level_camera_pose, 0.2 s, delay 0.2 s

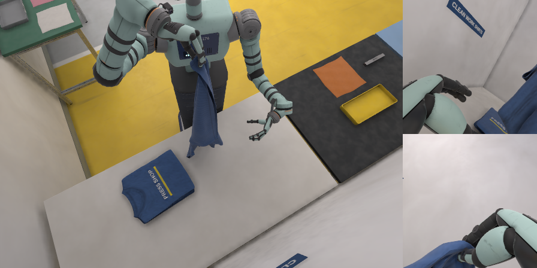R -11 426 361, 47 79 -40, 67 -61 -42, 0, tips 10 31 105, 18 39 104, 3 39 105. L 213 959 395, -97 25 -6, -3 11 99, 75, tips 12 5 105, 18 -83 105, 3 -83 105. Base. Camera 2051, -2 93 36, 100 3 0
R497607340547579460567439458000t500500500i500500500m500500500 L553740349403525494497511599075t500500500i500500500m500500500 B500500500

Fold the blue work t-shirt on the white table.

R497605343553579469573439470000t507534483i496480488m502489494 L553744349401512492492503600076i499499499m501500500
